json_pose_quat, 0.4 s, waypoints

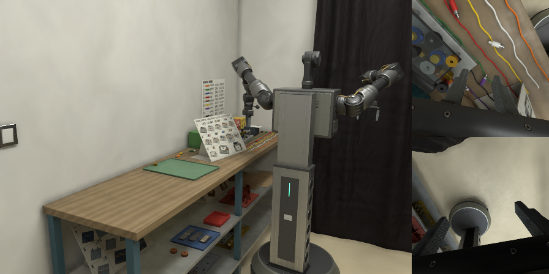R 567 -274 257, 0 0 -100, 0 -100 0, 110. L 392 544 165, 0 0 -100, -72 -70 0, 40. Base. Camera -1981 -601 612, 82 53 -20, 54 -84 0
{"right": {"position": [0.567, -0.274, 0.257], "rotation": [0.000, -1.000, 0.000, 0.001], "gripper": 0.110}, "left": {"position": [0.392, 0.544, 0.165], "rotation": [0.000, 0.922, -0.388, 0.002], "gripper": 0.040}, "base": [0.000, 0.000, 0.000]}

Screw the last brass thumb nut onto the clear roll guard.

{"right": {"position": [0.568, -0.273, 0.257]}, "left": {"position": [0.338, 0.481, 0.203], "rotation": [0.001, 1.000, -0.022, -0.002]}}
